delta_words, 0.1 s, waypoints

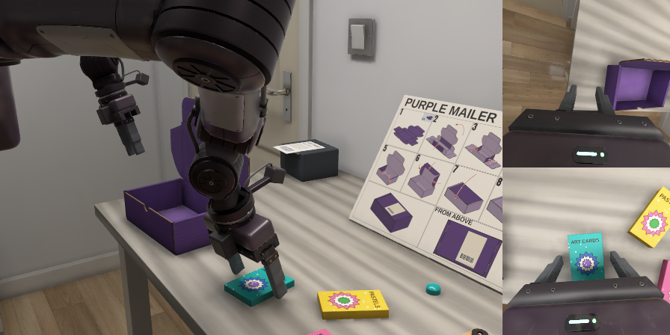R 1 407 734, 25 94 22, 65 1 -76, 91. L -274 309 1160, 32 95 -8, 57 -26 -78, 36. Base. Camera 1269, -1 30 96, 100 2 0

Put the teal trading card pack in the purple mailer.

R down 6 ccw 1 tipright 1 L right 0 tipaway 0 B500500500
